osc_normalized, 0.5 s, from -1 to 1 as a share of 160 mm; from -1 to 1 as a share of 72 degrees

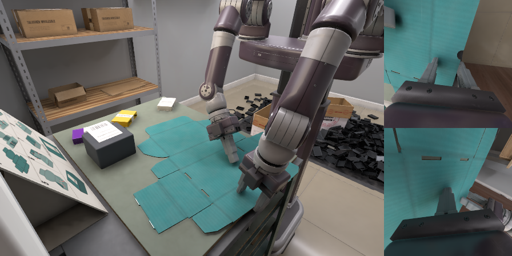R 464 41 31, 23 65 -72, -25 76 60, 0. L 554 156 27, -3 -20 -98, 15 97 -20, 48. Base. Camera 926 314 449, -61 -60 -51, -70 71 1

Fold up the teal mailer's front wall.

[0.000, 0.000, 0.000, 0.000, 0.000, 0.000, 1.00, -0.021, -0.119, 0.243, 0.006, 0.000, 0.001, 0.02, 0.000, 0.000, 0.000]
